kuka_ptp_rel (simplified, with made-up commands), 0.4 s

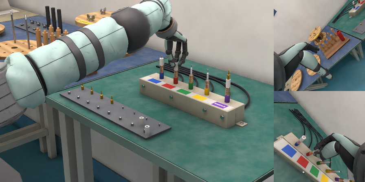R joints 114 34 -95 54 -114 68 -148, 729 -72 114, 0 0 -100, 100 0 0, 4, tips 12 29 104, 20 44 105, 5 47 105. L joints -14 93 74 107 140 -122 61, 373 467 290, 0 0 -100, -100 0 0, 81, tips 13 10 103, 18 -89 104, 3 -90 105. Torso joints 165. Base. Camera -185 -946 544, 61 70 -38, 75 -66 -2

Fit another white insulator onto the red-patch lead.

R: PTP_REL {A1 0.12, A2 0.11, A3 -0.01, A4 0.19, A5 -0.02, A6 0.10, A7 0.05}
R: GRIP(11.3)
R: SET_thumb({thumb_x -1.0, thumb_y -7.7, thumb_z 1.1})
R: SET_index({index_x 1.2, index_y 5.5, index_z 1.2})
R: SET_middle({middle_x 0.0, middle_y 5.4, middle_z 1.2})
L: PTP_REL {A1 0.00, A2 -0.03, A3 0.05, A4 0.02, A5 0.04, A6 -0.06, A7 0.03}
